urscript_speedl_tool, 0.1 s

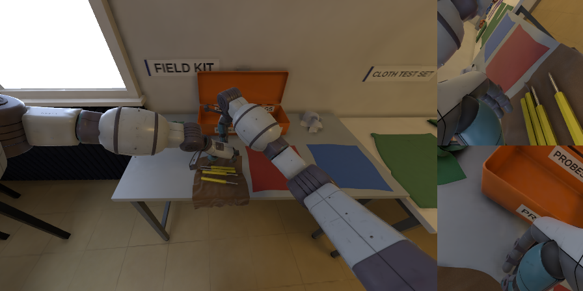R 25 580 587, 0 85 -52, 1 52 85, 5, tips 22 45 153, 30 71 155, 6 71 155. L 17 582 481, -1 93 36, -99 2 -10, 69, tips 21 -14 153, 30 -103 155, 6 -104 155. Base. Head 0 45. Camera 1449, 0 71 71, 100 0 0

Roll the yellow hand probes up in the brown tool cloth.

speedl(in_tool([0.014, -0.003, 0.010, 0.00, 0.00, 0.00]), a=5) # right
rq_move(244) # right
set_thumb([0.000, 0.000, 0.000]) # right
set_index([0.000, 0.000, 0.000]) # right
set_middle([0.000, 0.000, 0.000]) # right
speedl(in_tool([0.000, -0.010, 0.020, 0.04, 0.01, 0.10]), a=5) # left
rq_move(106) # left
set_thumb([0.000, 0.000, 0.000]) # left
set_index([0.000, 0.000, 0.000]) # left
set_middle([0.000, 0.000, 0.000]) # left
set_base([0.000, 0.000, 0.00])
set_head([0.00, 0.00])
